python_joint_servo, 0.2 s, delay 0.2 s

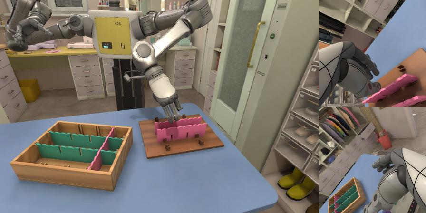R joints 31 69 9 143 -116 84 -52, 488 -212 345, 50 75 -42, 76 -62 -20, 104, tips 9 -10 133, 25 112 135, 7 113 135, -11 113 131. L joints 90 65 -108 101 55 -77 88, 703 416 126, -17 34 -93, -87 -49 -2, 14, tips 16 -35 134, 25 -66 136, 6 -65 135, -11 -43 71. Torso joints 720. Base. Camera 1222 444 454, -87 -12 -49, -14 99 1
right.servo_j([0.537, 1.206, 0.164, 2.497, -2.031, 1.474, -0.902])
right.gripper.move(0.104)
right.move_thumb(0.009, -0.010, 0.133)
right.move_index(0.025, 0.112, 0.135)
right.move_middle(0.007, 0.113, 0.135)
right.move_ring(-0.011, 0.113, 0.131)
left.servo_j([1.575, 1.138, -1.884, 1.768, 0.967, -1.342, 1.539])
left.gripper.move(0.014)
left.move_thumb(0.016, -0.035, 0.134)
left.move_index(0.025, -0.066, 0.136)
left.move_middle(0.006, -0.065, 0.135)
left.move_ring(-0.011, -0.043, 0.071)
torso.move(0.720)
base.move(0.000, 0.000, 0.000)

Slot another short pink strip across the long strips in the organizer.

right.servo_j([0.542, 1.208, 0.164, 2.494, -2.027, 1.476, -0.903])
left.servo_j([1.544, 1.196, -1.956, 1.814, 0.844, -1.277, 1.444])
left.move_ring(-0.011, -0.044, 0.071)
torso.move(0.718)
